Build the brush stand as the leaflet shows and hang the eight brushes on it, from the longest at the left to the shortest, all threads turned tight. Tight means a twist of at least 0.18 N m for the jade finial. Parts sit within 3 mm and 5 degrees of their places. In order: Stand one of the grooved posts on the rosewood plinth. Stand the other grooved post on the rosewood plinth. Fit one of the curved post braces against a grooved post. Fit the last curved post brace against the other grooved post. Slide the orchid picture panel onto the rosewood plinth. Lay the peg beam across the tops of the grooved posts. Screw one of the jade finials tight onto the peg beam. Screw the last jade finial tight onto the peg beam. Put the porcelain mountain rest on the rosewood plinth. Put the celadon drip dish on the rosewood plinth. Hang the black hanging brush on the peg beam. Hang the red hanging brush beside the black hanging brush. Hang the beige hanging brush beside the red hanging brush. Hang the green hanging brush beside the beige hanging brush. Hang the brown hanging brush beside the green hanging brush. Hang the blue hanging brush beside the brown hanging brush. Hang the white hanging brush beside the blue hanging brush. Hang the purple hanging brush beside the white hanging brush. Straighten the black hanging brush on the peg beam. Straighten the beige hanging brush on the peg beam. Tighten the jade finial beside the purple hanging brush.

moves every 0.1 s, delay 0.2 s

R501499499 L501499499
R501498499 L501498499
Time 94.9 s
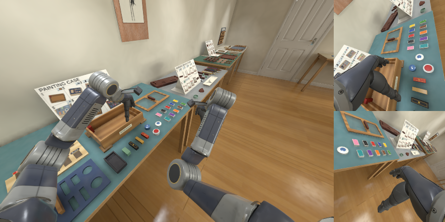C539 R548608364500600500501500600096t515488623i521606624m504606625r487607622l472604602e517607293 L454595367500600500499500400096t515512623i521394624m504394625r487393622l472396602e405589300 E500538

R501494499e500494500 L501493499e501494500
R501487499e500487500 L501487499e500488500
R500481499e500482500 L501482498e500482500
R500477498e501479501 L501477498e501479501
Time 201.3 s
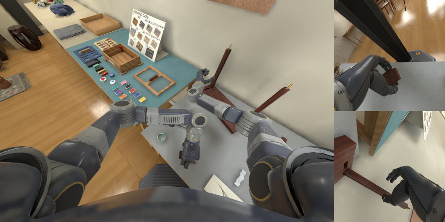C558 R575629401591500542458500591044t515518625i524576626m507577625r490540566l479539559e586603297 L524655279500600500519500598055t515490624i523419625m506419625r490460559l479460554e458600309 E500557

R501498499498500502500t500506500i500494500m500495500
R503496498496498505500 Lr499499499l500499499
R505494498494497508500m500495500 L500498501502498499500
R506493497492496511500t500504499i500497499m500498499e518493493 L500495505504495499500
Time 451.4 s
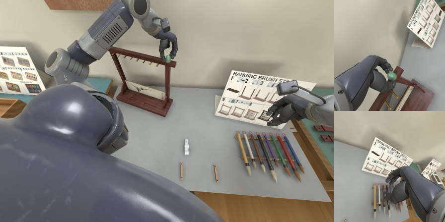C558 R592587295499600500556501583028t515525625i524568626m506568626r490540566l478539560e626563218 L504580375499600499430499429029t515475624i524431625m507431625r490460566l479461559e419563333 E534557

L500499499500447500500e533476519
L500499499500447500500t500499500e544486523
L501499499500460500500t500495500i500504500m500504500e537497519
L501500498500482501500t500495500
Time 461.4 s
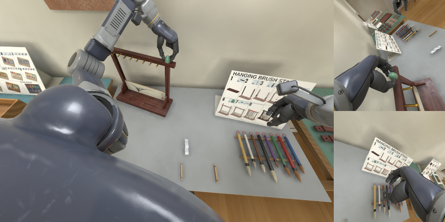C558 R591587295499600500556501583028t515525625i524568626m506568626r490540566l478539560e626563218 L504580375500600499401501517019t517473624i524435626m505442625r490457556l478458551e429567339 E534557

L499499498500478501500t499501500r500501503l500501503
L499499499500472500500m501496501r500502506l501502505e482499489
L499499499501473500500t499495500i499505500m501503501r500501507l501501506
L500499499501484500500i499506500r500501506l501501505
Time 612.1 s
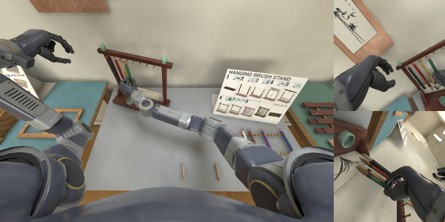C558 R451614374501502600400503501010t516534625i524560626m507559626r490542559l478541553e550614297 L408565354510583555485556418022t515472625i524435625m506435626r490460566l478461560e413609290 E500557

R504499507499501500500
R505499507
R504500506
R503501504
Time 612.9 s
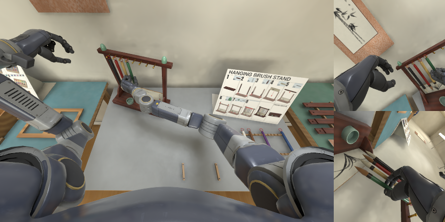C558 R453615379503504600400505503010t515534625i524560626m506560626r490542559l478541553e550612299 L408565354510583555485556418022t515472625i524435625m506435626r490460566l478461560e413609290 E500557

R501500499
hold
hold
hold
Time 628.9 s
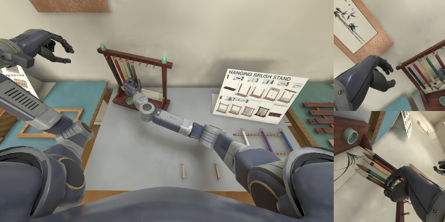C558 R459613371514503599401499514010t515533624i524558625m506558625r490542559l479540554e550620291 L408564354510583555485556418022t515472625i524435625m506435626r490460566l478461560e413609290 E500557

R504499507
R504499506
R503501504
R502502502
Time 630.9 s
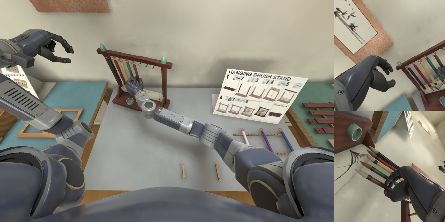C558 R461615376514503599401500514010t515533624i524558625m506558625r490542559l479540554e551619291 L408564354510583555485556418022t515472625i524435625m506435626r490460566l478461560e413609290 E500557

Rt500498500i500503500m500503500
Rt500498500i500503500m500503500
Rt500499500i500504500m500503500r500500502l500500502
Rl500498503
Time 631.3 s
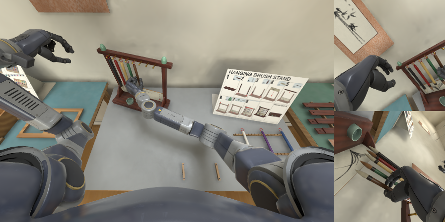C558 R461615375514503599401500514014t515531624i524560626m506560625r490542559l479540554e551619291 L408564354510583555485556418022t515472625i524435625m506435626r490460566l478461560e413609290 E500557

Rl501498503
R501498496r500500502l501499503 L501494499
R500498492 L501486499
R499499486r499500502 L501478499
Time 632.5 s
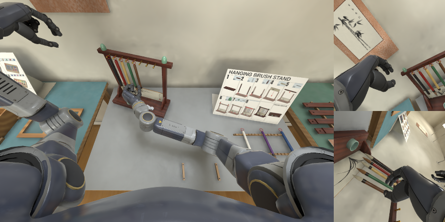C558 R462612356514503599401500514018t515530624i524564626m506563625r490540566l479539560e555626282 L408550354510583555485556418022t515472625i524435625m506435626r490460566l478461560e407596297 E500557

R530478473
R527480477
R523483481
R515488488
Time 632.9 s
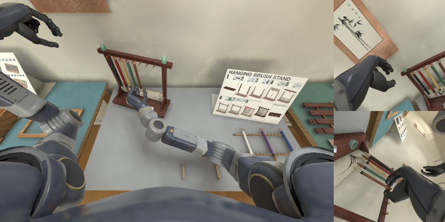C558 R473603344514503599401499514018t515530624i524564626m506563625r490540566l479539560e561631271 L408550354510583555485556418022t515472625i524435625m506435626r490460566l478461560e407596297 E500557

R506495495 L501499499
R502499498
R501500499
hold
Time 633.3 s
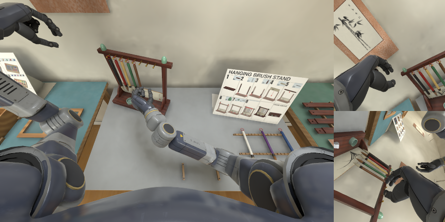C558 R478599340514503599401500514018t515530624i524564626m506563625r490540566l479539560e562632268 L408550354510583555485556418022t515472625i524435625m506435626r490460566l478461560e407596297 E500557

B500496498
B501486491
B502473482
B503461474
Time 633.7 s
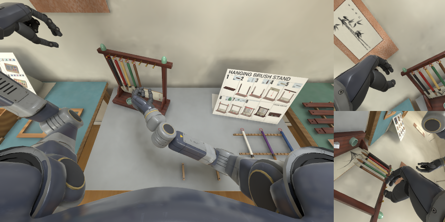C558 R478599339514503599401500514018t515530624i524564626m506563625r490540566l479539560e563632268 L408550354511583555485556418022t515472625i524435625m506435626r490460566l478461560e408596297 E500557

B504451468
B504443463
B504439460
L499499497500500500500 B504439459
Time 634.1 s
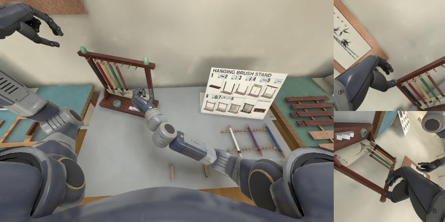C558 R479599339514503599401499514018t515530624i524564626m506563625r490540566l479539560e567632266 L409550354510583555485556418022t515472625i524435625m506435626r490460566l478461560e412596299 E500557

B504442461
B503447465
B503455470
B502466477
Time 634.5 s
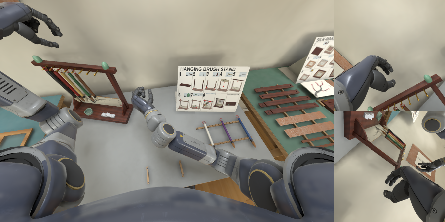C558 R478599339514503599401499514018t515530624i524564626m506563625r490540566l479539560e565632267 L408549354510583554484555418022t515472625i524435625m506435626r490460566l478461560e410596298 E500557

B502478485
hold
hold
hold
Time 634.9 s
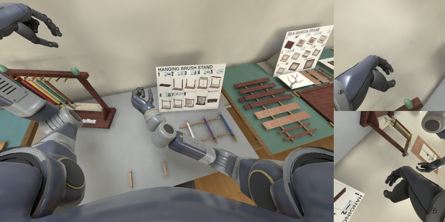C558 R477599339514503599401499514018t515530624i524564626m506563625r490540566l479539560e560632267 L408549354510583555484555418022t515472625i524435625m506435626r490460566l478461560e405596297 E500557

hold
hold
hold
hold
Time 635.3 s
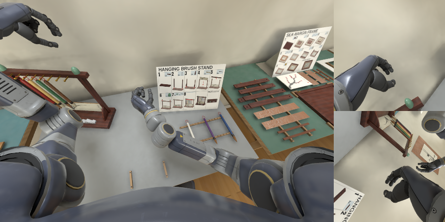C558 R478599339514503599401500514018t515530624i524564626m506563625r490540566l479539560e563632268 L408550354511583555485556418022t515472625i524435625m506435626r490460566l478461560e408596297 E500557

hold
hold
hold
R513504504496499500500
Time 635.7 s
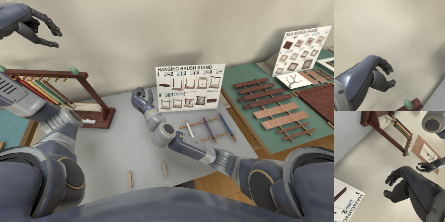C558 R478599339514503599401500514018t515530624i524564626m506563625r490540566l479539560e562632268 L408550354510583555485556418022t515472625i524435625m506435626r490460566l478461560e407596297 E500557

R526509509491497500500
R535512514488496501500
R540514516486496501500e524498491
R544516518485496500500e534491502
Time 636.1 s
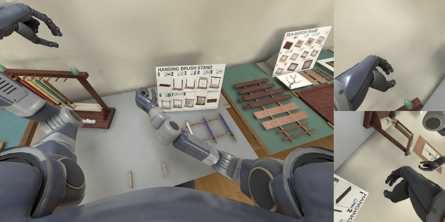C558 R485603342511512599401501511018t515530624i524564626m506563625r490540566l479539560e567633261 L408550354510583555485556418022t515472625i524435625m506435626r490460566l478461560e407596297 E500557

R546518518484495500500
R547518515483495501500
R548518509482495501500
R549518502482495501500
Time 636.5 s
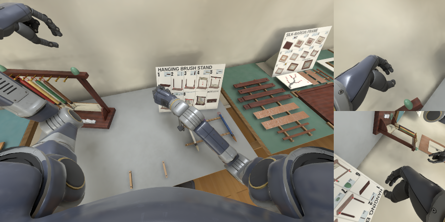C558 R501610349505531595400502505018t515530624i524564626m506563625r490540566l479539560e579629262 L408550354511583555485556418022t515472625i524435625m506435626r490460566l478461560e407596297 E500557

R549519497482495501500e546469494
R548519494481495500500e539471490
R547519491481495500500
R547519489482495501500
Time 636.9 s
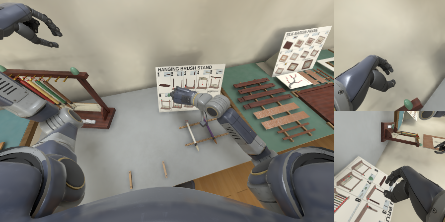C558 R522619350498554584400500497018t515530624i524564626m506563625r490540566l479539560e601617261 L408550354510583555485556418022t515472625i524435625m506435626r490460566l478461560e407596297 E500557

R547520488482495501500
R547519487482495500500
R546519486483495500500
R546519485483495501500
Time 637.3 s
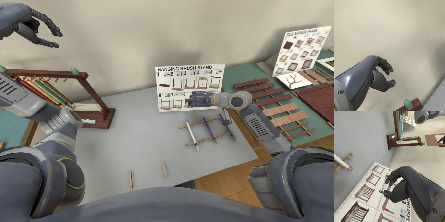C558 R545630344491577564401497489018t515530624i524564626m506563625r490540566l479539560e613606252 L408550354510583555485556418022t515472625i524435625m506435626r490460566l478461560e407596297 E500557

R546519485482495501500e510487500
R546519486482495500500e510485506
R545520487482495500500e508486511
R545521488482495500500e506486516
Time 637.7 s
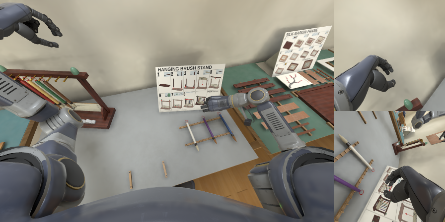C558 R563637338486588544402493483018t515530624i524564626m506563625r490540566l479539560e616603250 L408549354510583555485556418022t515472625i524435625m506435626r490460566l478461560e407596297 E500557

R546521489482495500500e504486520
R545520489483495500500e502487524
R542519489484495500500e500488527
R535516491486496499500
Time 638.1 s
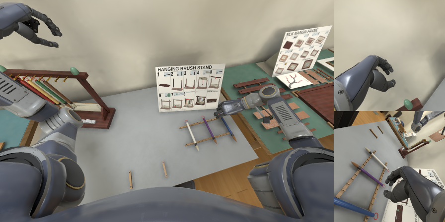C558 R583646331482597518403486479018t515530624i524564626m506563625r490540566l479539560e618597256 L408549354510583555485556418022t515472625i524435625m506435626r490460566l478461560e406596297 E500557

R527512493489496499500
R515507496
R504502498
hold
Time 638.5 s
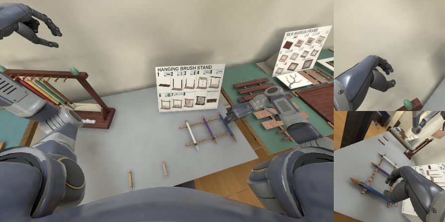C558 R598654326481598497405481476018t515530624i524564626m506563625r490540566l479539560e618593266 L408549354510583555485556418022t515472625i524435625m506435626r490460566l478461560e406596297 E500557

hold
hold
hold
R499500500
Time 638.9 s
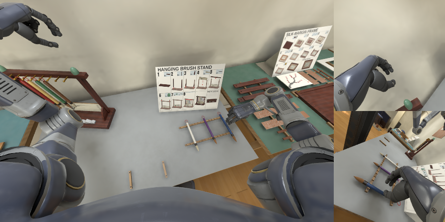C558 R600654326481598496405481475018t515530624i524564626m506563625r490540566l479539560e618592267 L408549354510583555485556418022t515472625i524435625m506435626r490460566l478461560e406596297 E500557

hold
R499500499
R499500499
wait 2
R499506499499500500500
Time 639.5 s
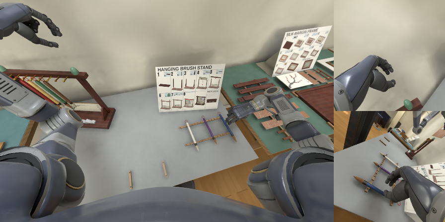C558 R599655326482598496405481475018t515530624i524564626m506563625r490540566l479539560e617593267 L408549354510583555485556418022t515472625i524435625m506435626r490460566l478461560e406596297 E500557

R499513498
R499517498
R500518498
R500516498
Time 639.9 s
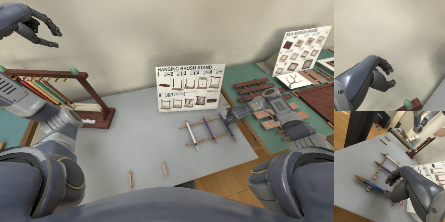C558 R599659326481598495405481475018t515530624i524564626m506563625r490540566l479539560e616595268 L408549354510583555485556418022t515472625i524435625m506435626r490460566l478461560e406596297 E500557

R499513499
R499509499
R500506499t500504500i500495500m500496500
R500503499t500505500m500495500
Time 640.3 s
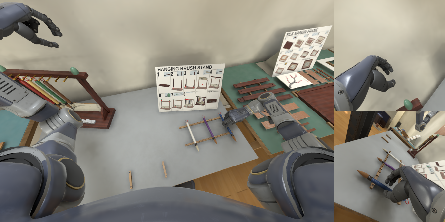C558 R599665326481598495405481475018t515530624i524564626m506563625r490540566l479539560e614597270 L408549354510583555485556418022t515472625i524435625m506435626r490460566l478461560e406596297 E500557

Rt500505500i500494500m500495500e501497503
Rt500504500i500494500m500495500
Rt500502499i500498499m500499499
Rt501506498i499498498m500498498r500500498l500500498
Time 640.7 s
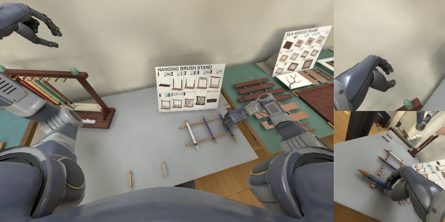C558 R599666326481598495405481475010t515533625i524558626m506559626r490540566l479539560e614596270 L408549354510583555485556418022t515472625i524435625m506435626r490460566l478461560e406596297 E500557

R500500499500501500500t501507498r500500497
Rt501508498i499497499m500497499r500500497l501500497
Rt501507498r500500497
Ri500496499r500500497l500500498
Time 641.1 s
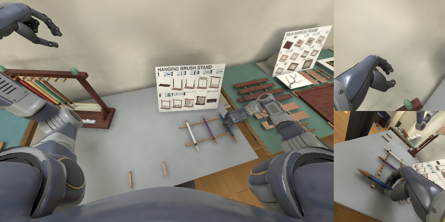C558 R599667325481598495405481476009t515534624i524559625m506559625r490540563l479539558e614596270 L408549354510583555485556418022t515472625i524435625m506435626r490460566l478461560e406596297 E500557

hold
Rr500501498l500501498
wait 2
R500498499
hold
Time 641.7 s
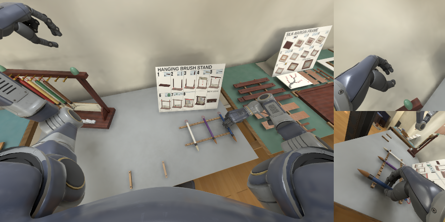C558 R599667326481598495405481476009t515534624i524558625m507559625r490541559l479540554e614596270 L408549354510583555485556418022t515472625i524435625m506435626r490460566l478461560e406596297 E500557

hold
hold
R499493499
R499486499
R500478499
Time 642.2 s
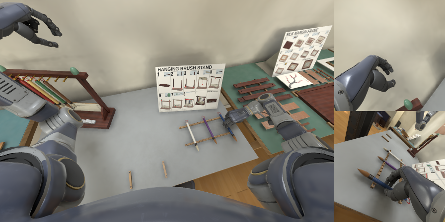C558 R599666325481598495405481476009t515534624i524558625m507559625r490541559l479540554e615596269 L408549354510583555485556418022t515472625i524435625m506435626r490460566l478461560e406596297 E500557

R500473499
R500473499
R500476499e506489498
R499485499
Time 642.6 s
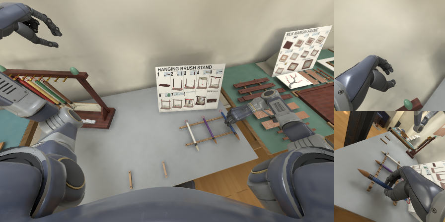C558 R599658326482598495405481476009t515534624i524558625m507559625r490541559l479540554e617594267 L408549354510583555485556418022t515472625i524435625m506435626r490460566l478461560e406596297 E500557

hold
hold
hold
R490494496
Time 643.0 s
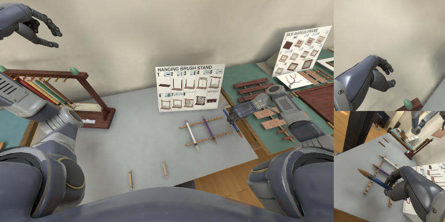C558 R599651326482598495405481476009t515534624i524558625m507559625r490541559l479540554e618591266 L408550354510583555485556418022t515472625i524435625m506435626r490460566l478461560e406596297 E500557

R479488492
R470483489
R465481487e503503485
R463480487e503501487
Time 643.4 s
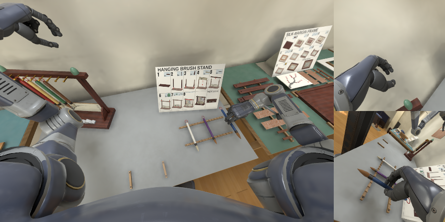C558 R593648324482598495405481476009t515534624i524558625m507559625r490541559l479540554e619592263 L408550354510583555485556418022t515472625i524435625m506435626r490460566l478461560e406596297 E500557

R464480487e502501490
R469483488
R475487491
R486492495
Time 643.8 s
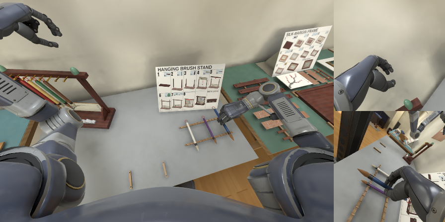C558 R577640319482598495405481476009t515534624i524558625m507559625r490541559l479540554e620593257 L408549354510583555485556418022t515472625i524435625m506435626r490460566l478461560e406596297 E500557

hold
R500499499
hold
B500501501
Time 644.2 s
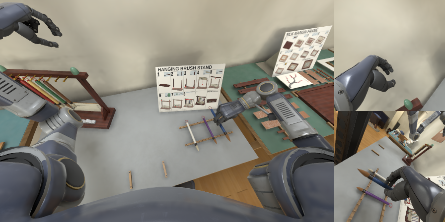C558 R572637317482598495405481476009t515534624i524558625m507559625r490541559l479540554e620594255 L408549354510583555485556418022t515472625i524435625m506435626r490460566l478461560e406596297 E500557

B499508507
B497521520
B495536533
B493548544
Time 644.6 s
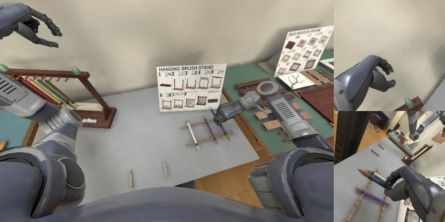C558 R572637317481598495405480476009t515534624i524558625m507559625r490541559l479540554e619594254 L408549354510583555484555418022t515472625i524435625m506435626r490460566l478461560e406596298 E500557

B491555550
B491556552
B492553549
B493546543
